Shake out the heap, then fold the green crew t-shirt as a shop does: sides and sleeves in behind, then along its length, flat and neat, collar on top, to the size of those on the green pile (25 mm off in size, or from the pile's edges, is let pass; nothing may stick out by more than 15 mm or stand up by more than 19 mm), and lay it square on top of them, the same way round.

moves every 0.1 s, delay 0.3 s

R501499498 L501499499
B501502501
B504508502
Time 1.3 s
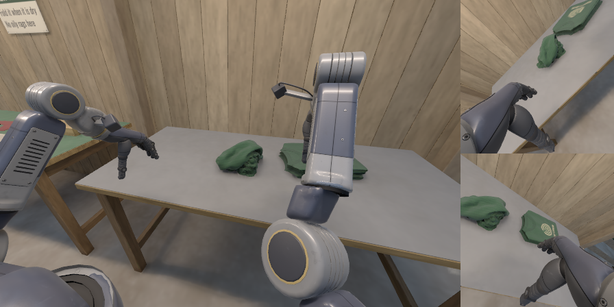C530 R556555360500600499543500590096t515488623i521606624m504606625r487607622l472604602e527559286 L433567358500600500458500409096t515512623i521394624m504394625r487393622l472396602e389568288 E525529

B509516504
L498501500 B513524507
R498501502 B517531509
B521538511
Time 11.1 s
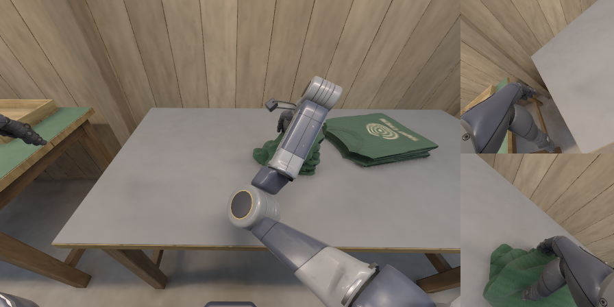C543 R548591376500600500501500600090t515495624i521599626m504600625r488600622l472600605e514584301 L383562319500600500500500400096t515512623i521394624m504394625r487393622l472396602e374563238 E500542

R501505500
R501505500
R502505500
R502505499
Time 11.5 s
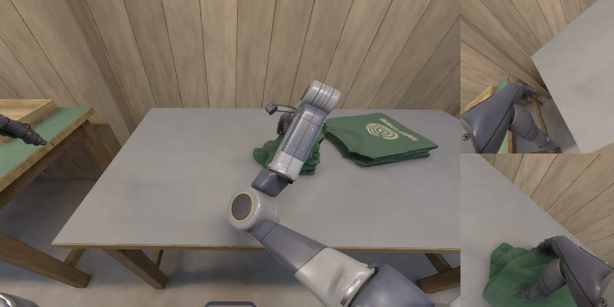C543 R549593376500600500501500600090t515495624i521599626m504600625r488600622l472600605e514586300 L383562319500600500500500400096t515512623i521394624m504394625r487393622l472396602e374563238 E500542

R502505499
R501505500
R501505500
R501505499
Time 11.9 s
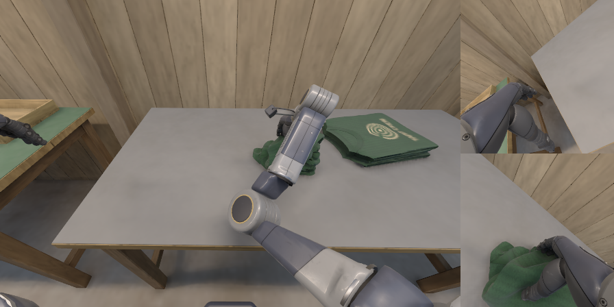C543 R549596376500600500501500600090t515495624i521599626m504600625r488600622l472600605e514587299 L383562319500600500500500400096t515512623i521394624m504394625r487393622l472396602e374563238 E500542

R501505499
R501505500
R502506500
R502506500
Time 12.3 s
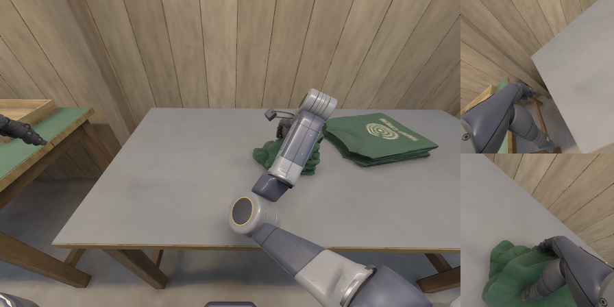C543 R549598376500600500501500600090t515495624i521599626m504600625r488600622l472600605e515589299 L383562319500600500500500400096t515512623i521394624m504394625r487393622l472396602e374563238 E500542

R502505499
R501505499
R501505500
R501505500e498501498
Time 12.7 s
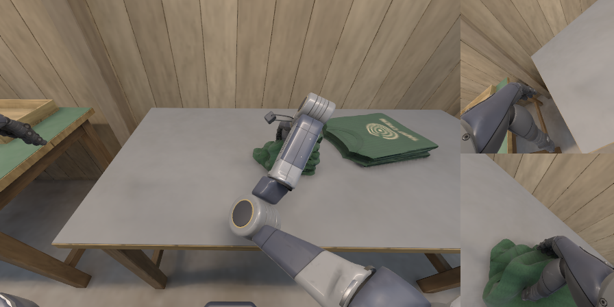C543 R549601377500600500501500600090t515495624i521599626m504599625r488600622l472600605e515590298 L383562319500600500500500400096t515512623i521394624m504394625r487393622l472396602e374563238 E500542

R502506500e498501498
R501506500
R501505499
R501503499
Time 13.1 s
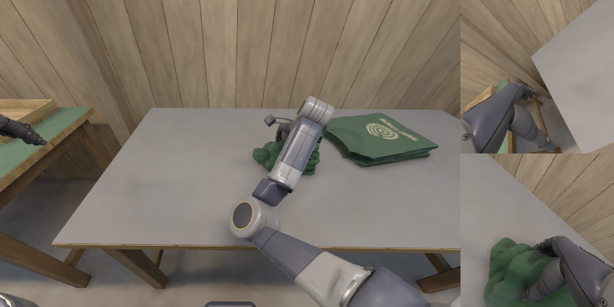C543 R549603377500600500501500600090t515494624i521599626m504599625r488600622l472600605e515591298 L383562319500600500500500400096t515512623i521394624m504394625r487393622l472396602e374563238 E500542

hold
Rt500500501
hold
hold
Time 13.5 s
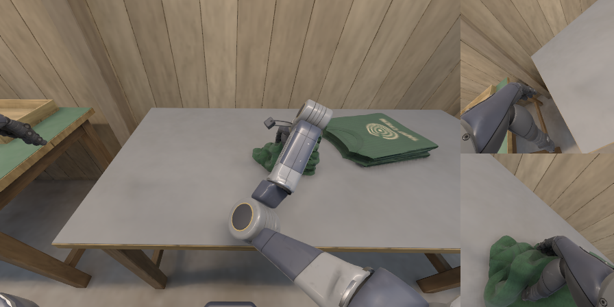C543 R550605377500600500501500600090t515494624i521599626m504599625r488600622l472600605e515592297 L383562320500600500500500400096t515512623i521394624m504394625r487393622l472396602e374563238 E500542

Rr500497500
Rt500508502i500496501m500497500r500495500l500495502
Rt500522502i500489502m500494500r500495500
Rt501536501i499482502m500490500
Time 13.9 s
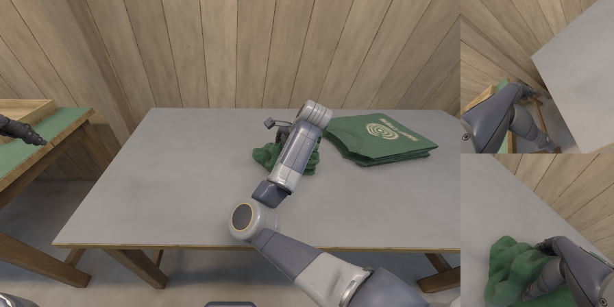C543 R550605377500600500501500600091t515494625i521599626m504599625r488600622l472600605e515592297 L383562320500600500500500400096t515512623i521394624m504394625r487393622l472396602e374563238 E500542

Rt502536497i499482501m500491500
Rt502526495i500486499m500492500r500496500l500498501
Rt502526488i500472492m500479497r500492500l501494503
Rt502529484i500469491m500470496r500485500l501486503
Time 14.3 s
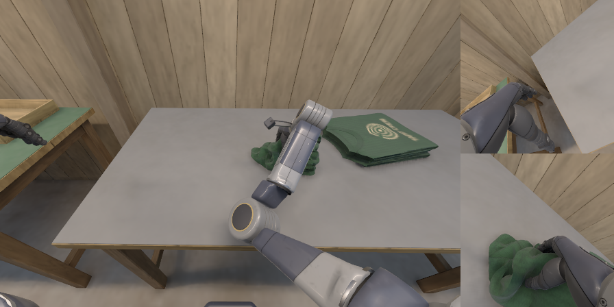C543 R550605377500600500500500600053t516520627i520585628m504591625r488595621l472595606e515592297 L383562320500600500500500400096t515512623i521394624m504394625r487393622l472396602e374563238 E500542

Rt502522488i500477493r500480500l500479502
Rt501518491r500478500l500477500
Rt501521489i499482494m501489497r500483500l500484499
Rt501522489i499481494m501489497r500489500l500490499
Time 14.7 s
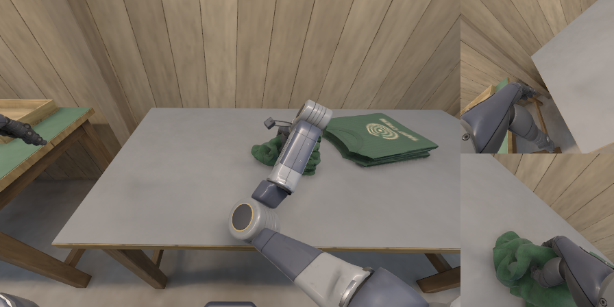C543 R550605377500600500500500600012t518541620i521566624m504569624r488582621l473584610e515592297 L383562319500600500500500400096t515512623i521394624m504394625r487393622l472396602e374563238 E500542

Rl500495500
Rt501524488i500480494m500490497r500494499l500497500
Rt501525487i500480493m500489496r500494499l500497500
Rt501526487i500479493m500489496r500494499l500497500
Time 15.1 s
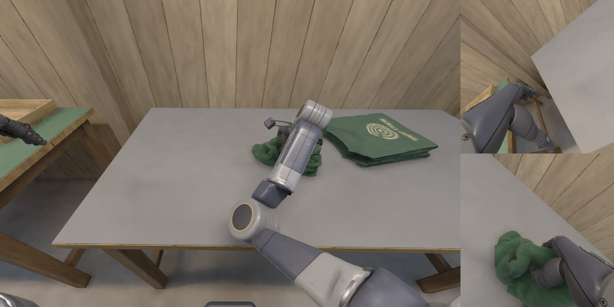C543 R550605377500600500500500600010t518539621i520565625m504564624r488565622l473564609e515592297 L383562319500600500500500400096t515512623i521394624m504394625r487393622l472396602e374563238 E500542

Rm501489496r501492497l500497500
Rt501527486i500478492m501488496
Rt501528486l500498500
Ri499478492r500495498l500498500
Rm500488496
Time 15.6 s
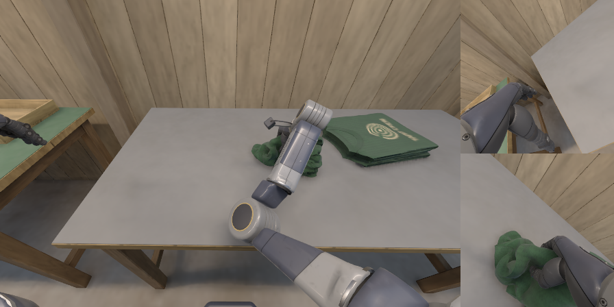C543 R550605377500600500500500600010t519539622i521564625m504563625r488561622l472560609e515592297 L383562319500600500500500400096t515512623i521394624m504394625r487393622l472396602e374563238 E500542

Rt501529485l500498500
Rt501530485i498478491
Ri499477491m501488495
hold
Rm501488495l500499500
Rt500531484i497478491
Rt500532484
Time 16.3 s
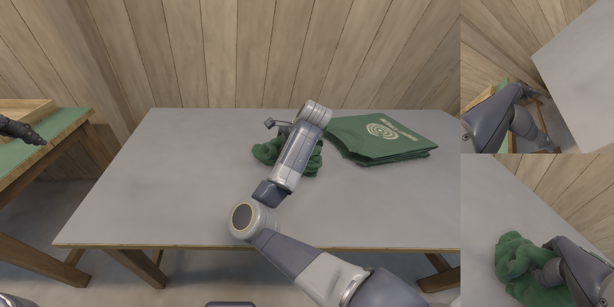C543 R550605377500600500500500600009t519538622i520563626m503561626r487559621l472558609e515592297 L383562319500600500500500400096t515512623i521394624m504394625r487393622l472396602e374563238 E500542

Rm501488495l500499500
hold
Ri498477491
R500494499501500500500m500487495
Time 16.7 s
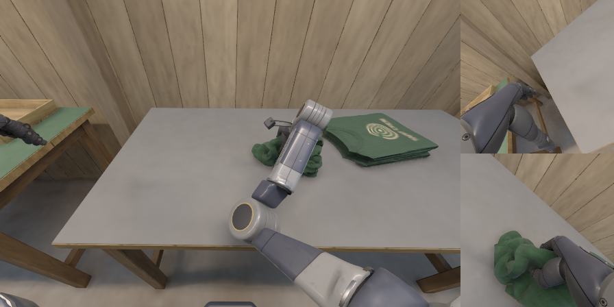C543 R550605377500600500500500600009t520538623i522562626m504561626r487559621l472557610e515592297 L383562319500600500500500400096t515512623i521394624m504394625r487393622l472396602e374563238 E500542

R498487499502499500500l500499499
R495477498504498501500l500498499
R493468498505496501500t501533483m501487494
R490459499505495500500i498476490
R489454498506495500500e494476507
